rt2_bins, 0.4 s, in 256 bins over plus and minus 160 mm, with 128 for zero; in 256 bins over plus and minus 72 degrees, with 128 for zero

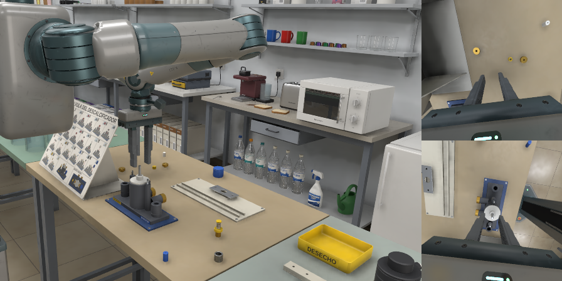R 363 -35 169, 0 -1 -100, -100 -1 0, 39. L 537 221 101, 0 0 -100, 100 1 0, 39. Base. Camera -276 -1027 590, 66 70 -28, 74 -67 5

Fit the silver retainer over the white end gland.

0 180 114 129 128 128 127 140 128 128 128 128 128 128 176 128 128 128
